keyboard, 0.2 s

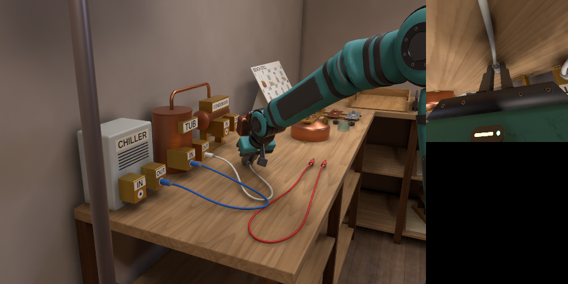R 114 427 1173, -20 77 61, -95 0 -32, 14. Camera 443, 0 29 96, 100 1 0

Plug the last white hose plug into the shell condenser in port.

> d1 r17 w4 q4 x14
